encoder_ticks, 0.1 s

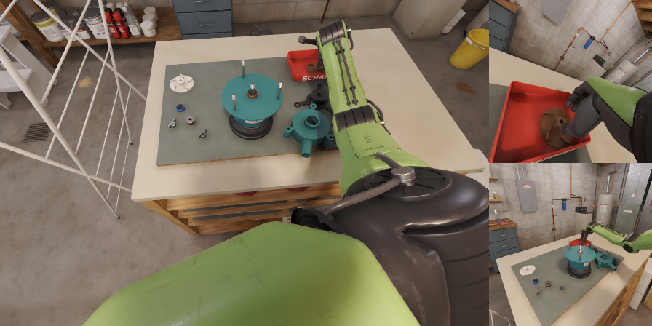R joints 39 36 59 -60 37, 632 -576 67, 14 -17 -97, 62 -75 22, 33, tips 15 22 124, 24 71 125, 7 70 125, -10 42 60. Torso joints 711. Base. Head -24 63. Camera 107 -25 586, 41 -18 -89, -40 -92 0
2490,2461,2715,1363,2470,33,15,22,124,24,71,125,7,70,125,-10,42,60,711,0,0,2048,1778,2766

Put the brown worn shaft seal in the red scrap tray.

2490,2461,2715,1363,2470,33,15,22,124,24,72,125,6,70,125,-10,41,65,711,0,0,2048,1778,2766
